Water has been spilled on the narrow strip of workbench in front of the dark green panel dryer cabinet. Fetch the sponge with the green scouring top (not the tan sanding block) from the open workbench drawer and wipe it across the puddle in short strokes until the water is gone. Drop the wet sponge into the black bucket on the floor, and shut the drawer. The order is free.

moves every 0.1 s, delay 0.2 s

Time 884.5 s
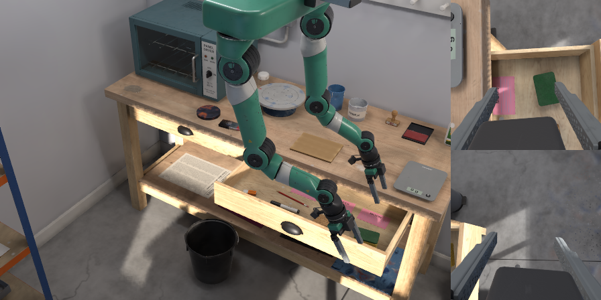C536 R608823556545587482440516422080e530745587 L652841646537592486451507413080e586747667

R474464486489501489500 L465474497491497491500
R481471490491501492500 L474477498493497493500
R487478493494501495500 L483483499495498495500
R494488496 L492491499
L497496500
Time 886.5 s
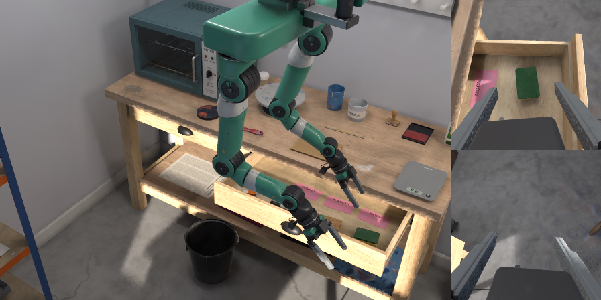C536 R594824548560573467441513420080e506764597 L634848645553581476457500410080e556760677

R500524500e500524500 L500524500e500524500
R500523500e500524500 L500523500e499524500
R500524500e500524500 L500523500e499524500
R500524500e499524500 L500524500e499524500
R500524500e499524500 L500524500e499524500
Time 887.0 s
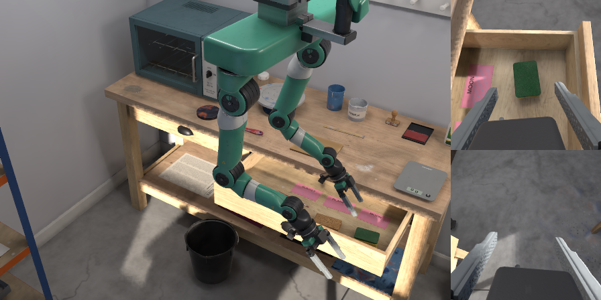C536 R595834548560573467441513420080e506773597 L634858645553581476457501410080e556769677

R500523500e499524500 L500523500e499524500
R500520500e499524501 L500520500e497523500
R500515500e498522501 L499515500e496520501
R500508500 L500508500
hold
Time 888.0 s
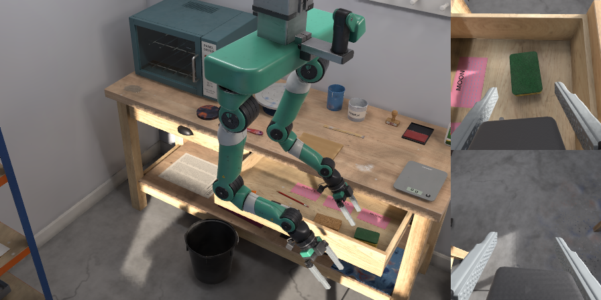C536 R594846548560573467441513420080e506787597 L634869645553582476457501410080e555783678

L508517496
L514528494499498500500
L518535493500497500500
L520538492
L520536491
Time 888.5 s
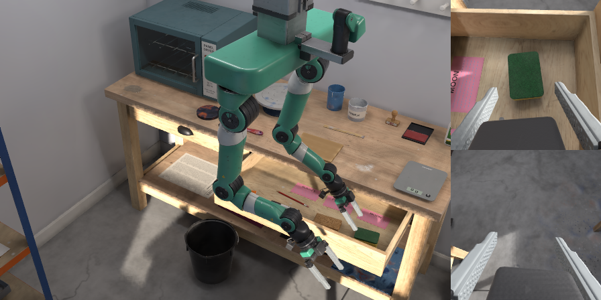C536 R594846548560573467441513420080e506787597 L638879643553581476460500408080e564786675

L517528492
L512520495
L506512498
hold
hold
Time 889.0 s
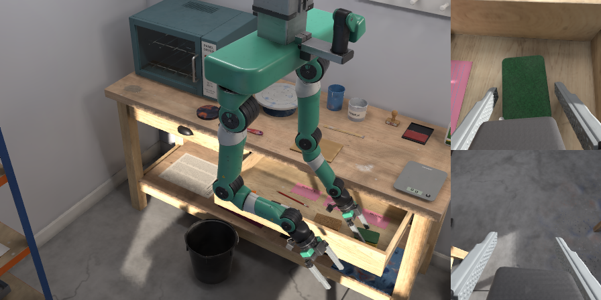C536 R595846548560573467441513420080e506787597 L645890640554581477461500408080e581788668

L499500501500500501460
L499500501500500500460
L499500500500500500460
hold
L500500500500500500460
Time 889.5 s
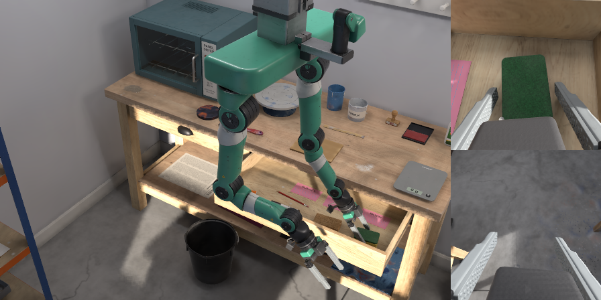C536 R594846548560573467441513420080e506787597 L645891640553581477461500408073e584787666

hold
hold
L499501500500500501493
hold
hold
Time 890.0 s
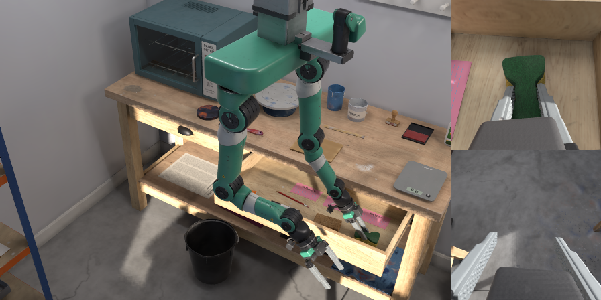C536 R595846548560573467441513420080e506787597 L645890640554581477461500408028e584787667

L499502500500500500500
hold
hold
hold
L502493498
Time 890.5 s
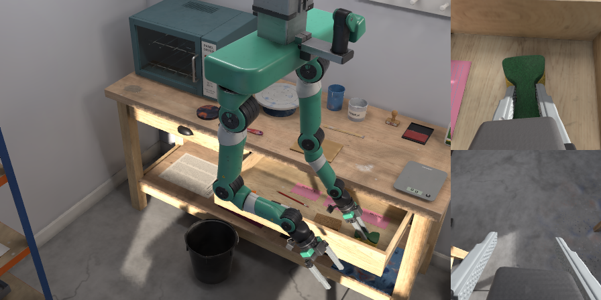C536 R595846548560573467441513420080e506787597 L645891640554581477461500408027e584787666

L506483497499500501500
L508469497499500500500
L509458499499499499505
L506450505499498498500
L505446510499496497500
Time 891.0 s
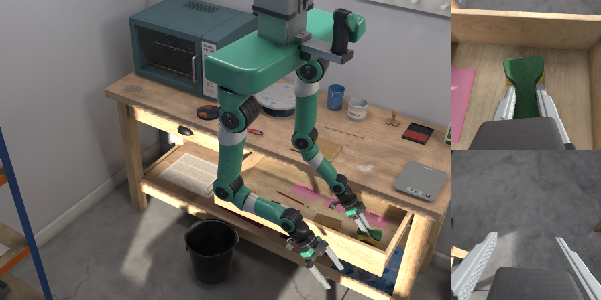C536 R595846548560573467441513420080e506787597 L648883639553581476461499408027e578788669

L503445515499495496505
L502446518499493496500
L501448522499492495500
L501449526499490494500
L501451531499488492500
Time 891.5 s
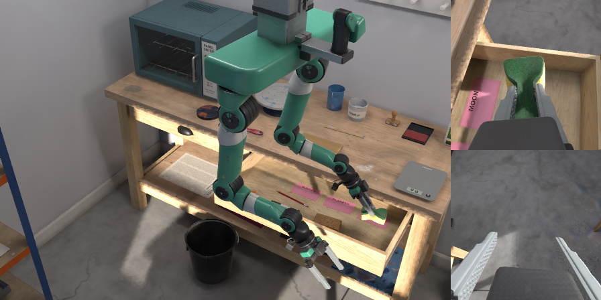C536 R594846548560573467441513420080e506787597 L649859645558579479468499405025e561785674

L502453534499486491500
L501458535499486491500
L501464533499487492500
L501473527499489493500
L501481520500492495500
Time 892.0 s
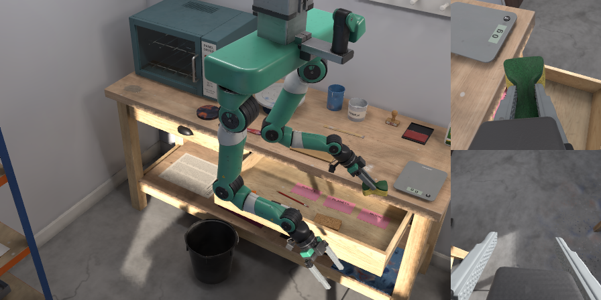C536 R594846548560573467441513420080e506787597 L649837659570571490486500401025e548781673

L500490512500495497500
hold
hold
L500500500
hold
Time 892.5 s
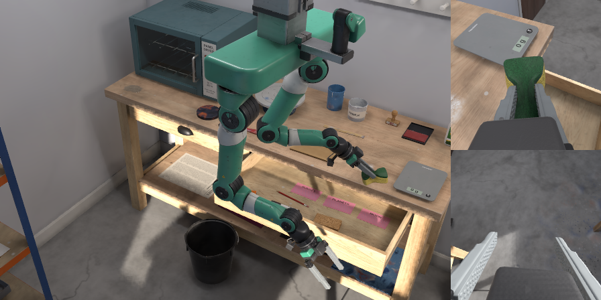C536 R594846548560573467441513420080e506787597 L649831666575567497496500400025e543779670

B499500501
B494499506
B485497515
B474495527
B464493538
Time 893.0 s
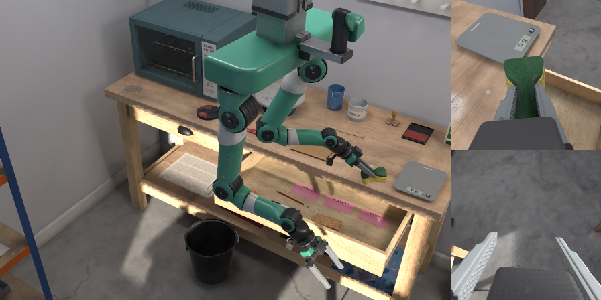C536 R594846549560573468442513420080e505787598 L648830668575567497497500400025e542779670

B455490548
B448488556
B442486562
B438485566
B436484569
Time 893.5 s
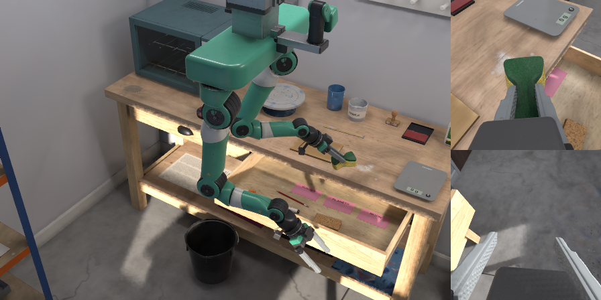C536 R586846569565573478456512411080e492787601 L619831695574567510514499401025e518779678

B435484570
B436484569
B439485566
B444487561
B450489554
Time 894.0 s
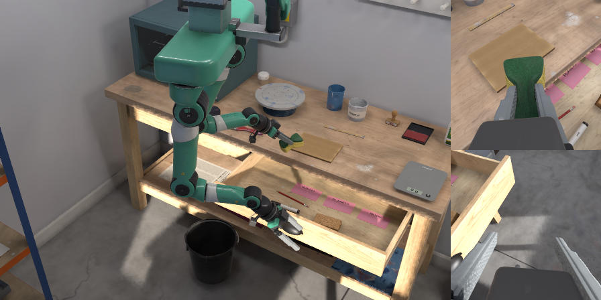C536 R565846597568573497483512402080e464787601 L561831727568567530541500409025e465779683

B458490545
B467492536
B477495525
B487498514
B495502506
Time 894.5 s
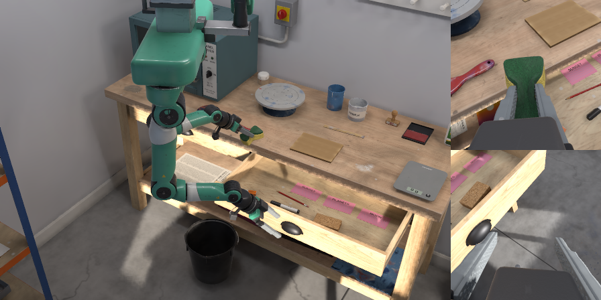C536 R552846609568573508498512401080e452787599 L528831737563567540554500416025e441779679

B498509509
B496518520
B491528532
B487538543
B484546552
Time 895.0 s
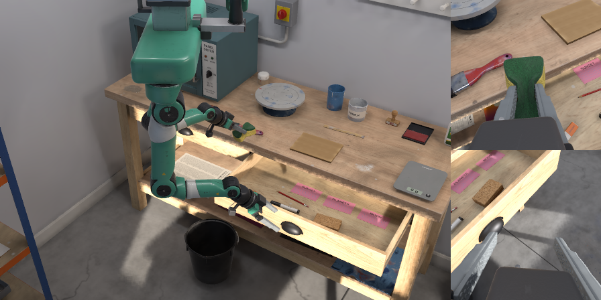C536 R551846619567573512504513401080e451787602 L520831746560567544559500419025e435779682

B482553559
B480558565
B478561570
B477563572
B477563572
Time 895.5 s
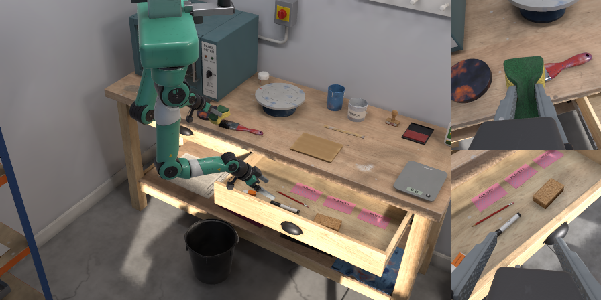C536 R545846673563573528528513405080e452787632 L485830788548566557577499436025e417779706

B478562571
B479559568
B481554562
B483548555
B486541547
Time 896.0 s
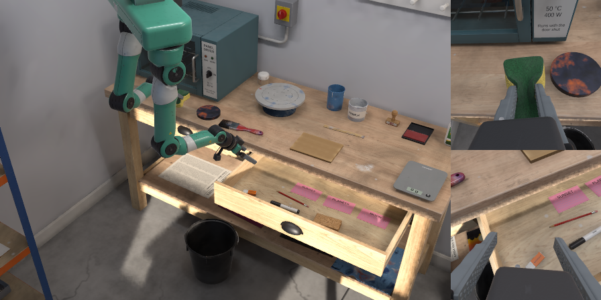C536 R524846726553573543551513415080e445787663 L436830822532566568591500458025e392779725

B490533537
R501500499 B493523526
B496513515
hold
hold
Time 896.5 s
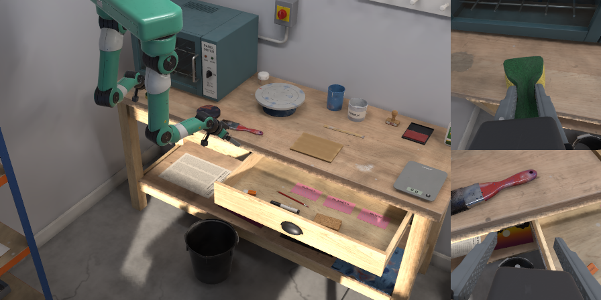C536 R510846749548573549561513422080e439787676 L411830833523567571595500469025e380779731

hold
hold
hold
hold
L498502509500498500500
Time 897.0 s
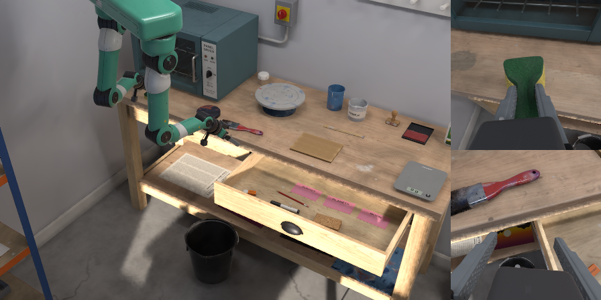C536 R510846749547573549561513422080e439787677 L410831833523567571595500470025e379779732

L496504519500497500500
L492506533500495500500
L488508542500494500500
L484509548499492500500
L480510550498492501500
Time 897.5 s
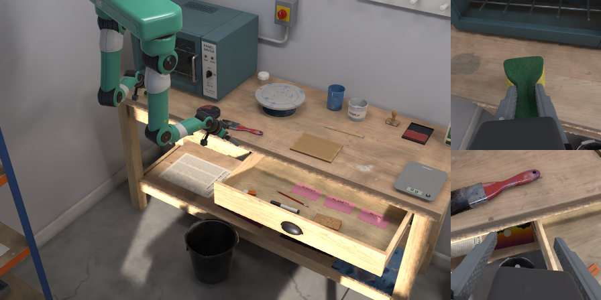C536 R510846749547573549562513422080e439787677 L409832841520566572597499474025e382781736

L477511550498492501500
L475513548496493502500
L473516546495493502500
L472520542492494502500
L474525534490495501500
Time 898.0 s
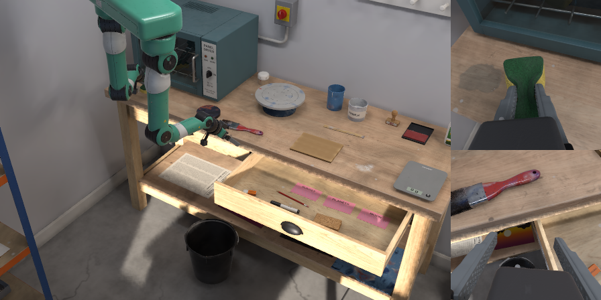C536 R510846749547573549562513422080e439787677 L398839866510570571599500486025e389788762

L478529525488496501500
L485527514489497501500
L490521507492498501500
L487513507495499501500
L479508511
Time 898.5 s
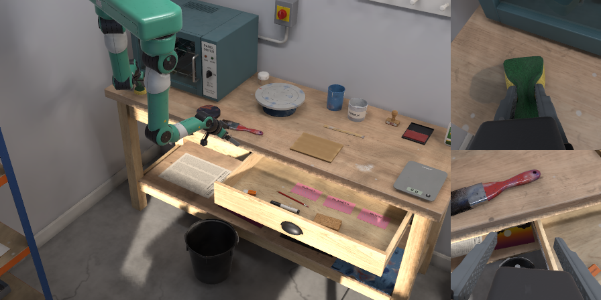C536 R510846749547573549562513422080e439787677 L389850877505580560600500492025e388786781

L470504517
L464503522
L461502524500500501500
L461502524
L467502522
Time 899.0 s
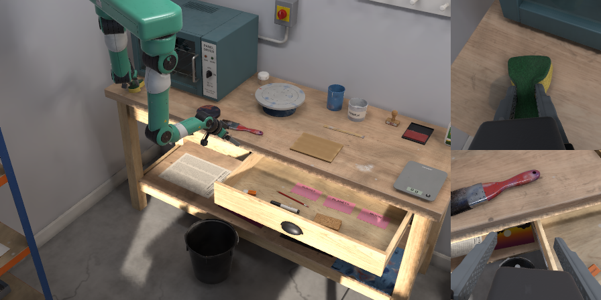C536 R510846749547573549562513422080e439787677 L378851884506581558600499492025e385784790

L476502520
L494502510
L511502499
L526503487
L535503479
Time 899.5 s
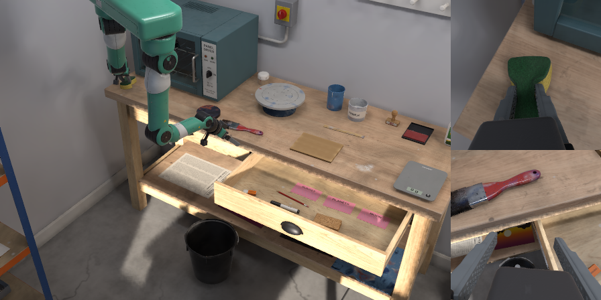C536 R510846750547573549562513422080e439787677 L368851892505581558600499492025e379777802

L540504474
L540504471
L533504471
L523504472
L504504481
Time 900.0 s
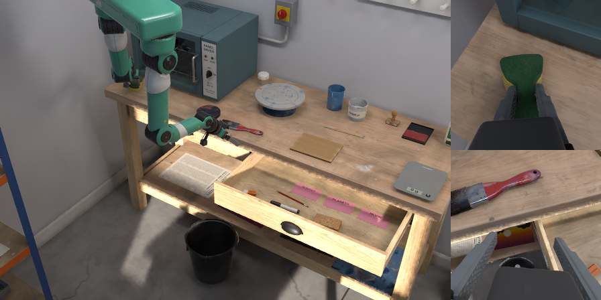C536 R510846750547573549561512422080e439787677 L384851883504581559600501492025e387784788

L486504491
L473504504
L465504513
L461503520
L460502523
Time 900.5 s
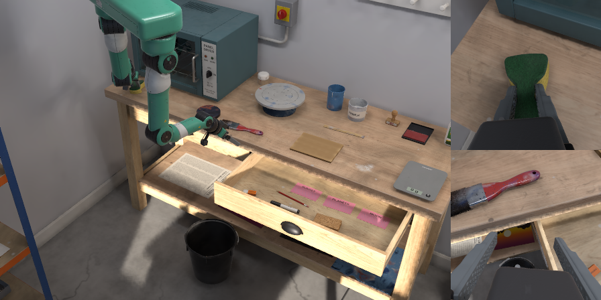C536 R510846749547573549562513422080e439787677 L379851881506581558600499491025e385784787

L466502523
L476502519
L494502510
L512502499
L527503487
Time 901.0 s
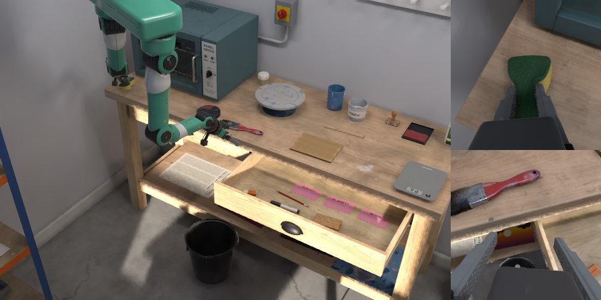C536 R510846749547573549562513422080e439787677 L366851890506581558600499492025e379779800

L535503479
L540504474
L540504473
L536504475
L529504479
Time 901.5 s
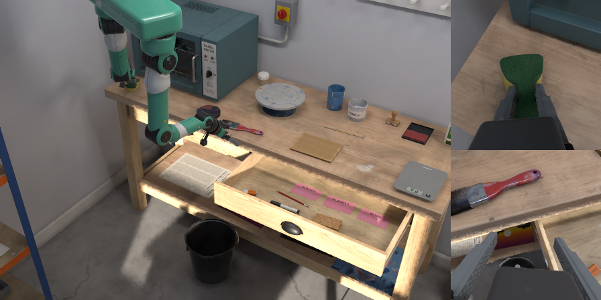C536 R510846750547573549562512422080e439787677 L378851884504581559600501492025e384783791

L519504486
L510503492
hold
hold
hold
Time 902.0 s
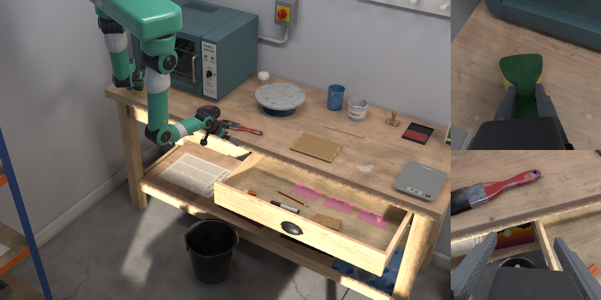C536 R510846750547573549562513422080e439787677 L387851878504581559600501492025e388786783

R501495496500500499460 L503494496502500499500
R501490492501500497460 L504484493505500498500
R501483488502501495460 L509474485508502498500
R500479486503501494460 L514468476511503498500
R500475484503502493460 L522472465511505498500
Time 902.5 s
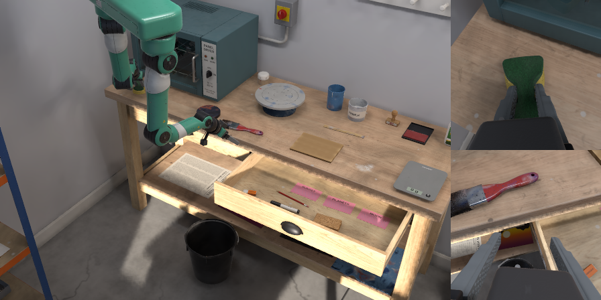C536 R510844748549572550562512422062e438787676 L388847877505579561600500492025e388786781

R500473482503502493460 L528479456509505498500
R499471483502501492500 L529487451507506498500
R499471484502501492500 L528491448505507499500
R499471484502501493500 L526494446504508499500
R498471484503502493500 L524495445503508499500
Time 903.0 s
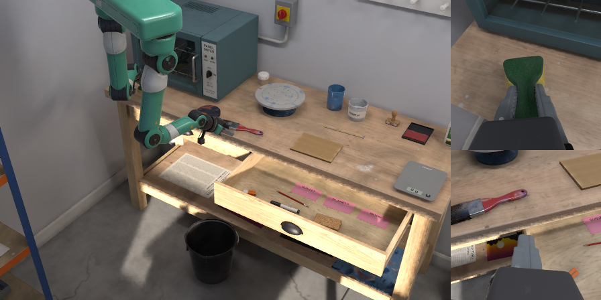C536 R510832740558564551561508421000e430785669 L398837859512569571599499485025e389787757

R498471485503502493500 L521496444502509499500
R497471485502502493500 L518496443501509499500
R497470485502501493500 L514495443501510499500
R497471486501501493500 L510494443501510499500
R497473487501502494500 L507493446500510500500
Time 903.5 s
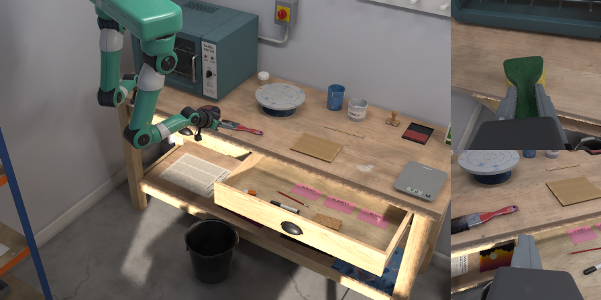C536 R509816732566554552559504420000e419780663 L409835830523567571596499470025e380778729

R497475489501502494500 L504493452500509500500
R497480491 L502494463500508500500
R498486494501501497500 L500496473500506500500
R500492497 L501497485
hold
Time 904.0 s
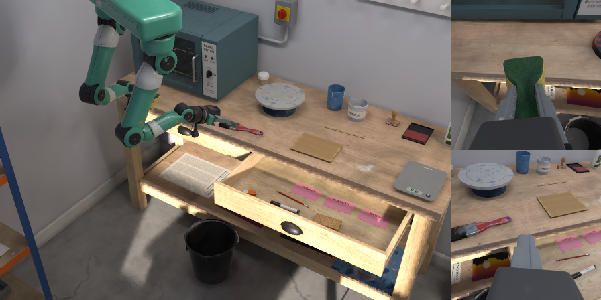C536 R507807727571548551558500419000e414777660 L410832811531567568591499459025e370768718

hold
hold
hold
hold
B500499499
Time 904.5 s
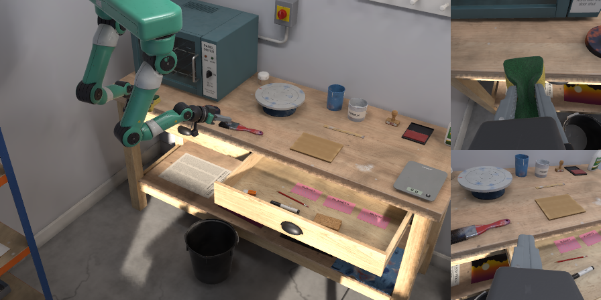C536 R507805727572547551558500418000e413777660 L410831808533567567590499457025e367765716

B502493493
B506481483
B510468471
B512457460
B514448451
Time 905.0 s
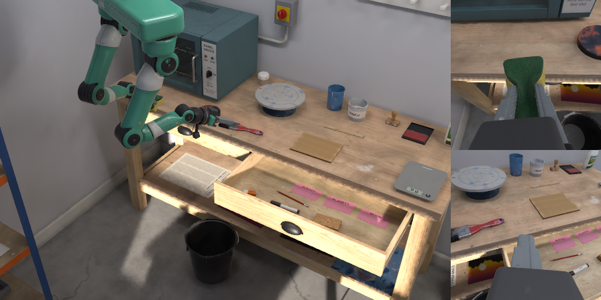C536 R513805718574547547554500416000e416776656 L420831804536567565588499452025e373765714

R500500499 L500501499 B516442446
B516440444
B516442445
B515446449
B513453455
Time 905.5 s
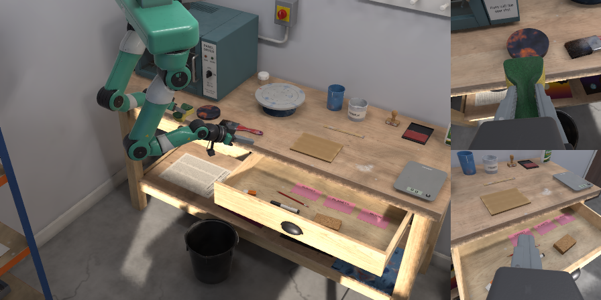C536 R532805682582547533538500407000e424776640 L455832783547567558578499438025e390765704

B510463465
B507475476
B503488488
hold
hold
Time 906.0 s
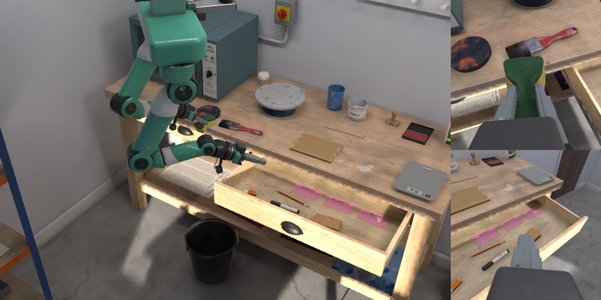C536 R541805652585547522525500403000e429776624 L479832763554567551569499428025e406765692

hold
hold
hold
hold
R500503500 L500503500
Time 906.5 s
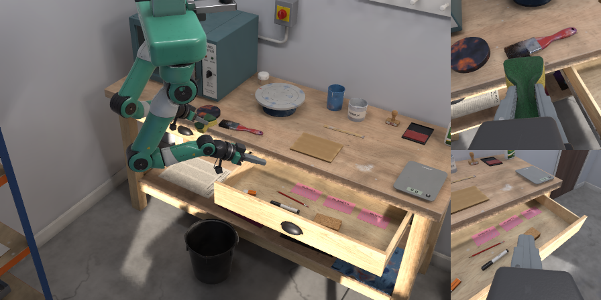C536 R540805652585547522525500403000e429776623 L478832763554567551569499428025e406765692

R500507500e500507500 L500507500e500507500
R500511500e500512500 L500511500e500512500
R500516500e500518500 L500515500e499517499
R500519500e500520500 L500519500e500520500
R500524500e500523500 L500524500e500523500
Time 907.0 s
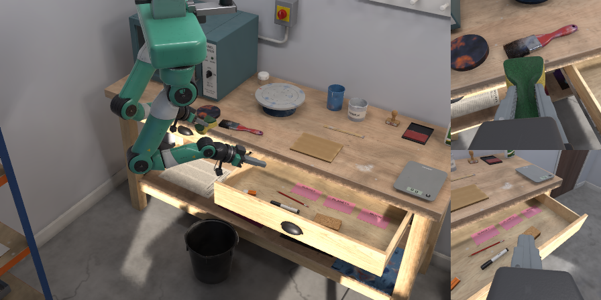C536 R540809652585547522525500403000e429780623 L479835763554567551569499428025e406769692

R500527500e500524500 L500528500e501525501
R500530500e500524500 L500530500e501526502
R500528500e500524500 L500527500e501525501
R500525500e500524500 L500524500e500524500
R500523500e500524500 L500523500e500524500
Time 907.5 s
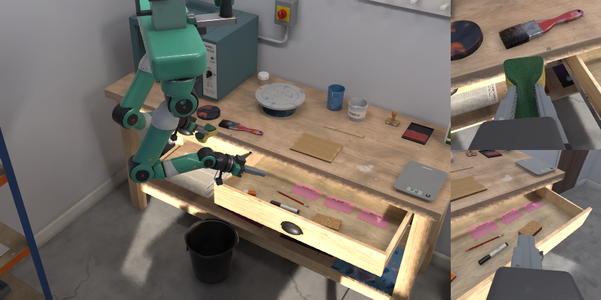C536 R540820652585547522525500403000e429789623 L479847763554566551569499428025e406778692

R500523500e500524500 L500524500e500524500
R500524500e500524500 L500524500e500524500
R500523500e500524500 L500523500e500524500
R500524500e500524500 L500524500e500524500
R500524500e500524500 L500524500e500524500
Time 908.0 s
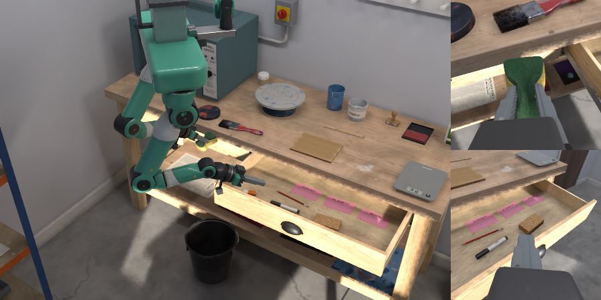C536 R540832652585547522525500403000e429800623 L479858763554567551569499428025e406789692

R500523500e500524500 L500523500e500524500
R500524500e500524500 L500524500e500524500
R500524500e500524500 L500524500e500524500
R500524500e500524500 L500524500e500524500
R500524500e500524500 L500524500e500524500
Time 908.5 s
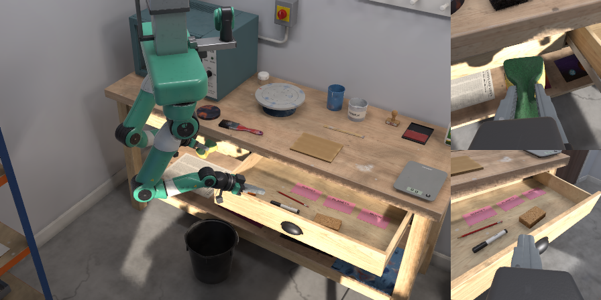C536 R540843652585547522525500403000e429811623 L478869763554567551569499428025e406800692

R500524500e500524500 L500524500e500524500
R500523500e500524500 L500523499e500524500
R500524500e500524500 L500524500e500524500
R500523500e500524500 L500523500e500524500
R500524500e500524500 L500524500e500524500
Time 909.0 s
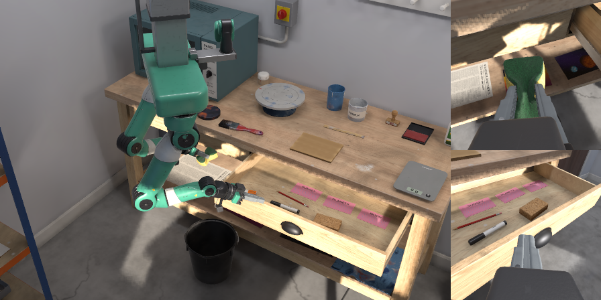C536 R540855652585547522525500403000e429825623 L479881763554567551569499428025e406814692

R500524500e500524500 L500524500e500524500
R500524500e500524500 L500524500e500524500
R500524500e500524500 L500523500e500524500
R500524500e500524500 L500524500e500524500
R500524500e500524500 L500524500e500524500
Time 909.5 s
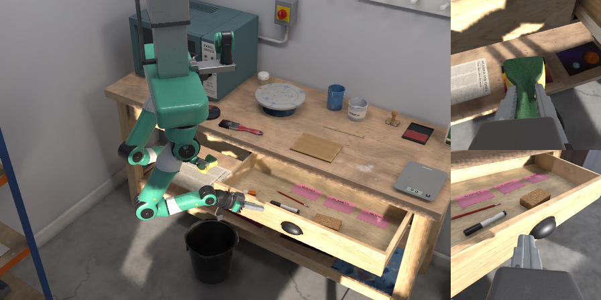C536 R540865652585547522525500403000e429833623 L479892763554567551569499428025e406823692

R500523500e500524500 L500524500e500524500
R500523500e500524500 L500523500e500524500
R500524500e500524500 L500524500e500524500
R500524500e500524500 L500523500e500524500
R500521500e500524500 L500521500e499523499
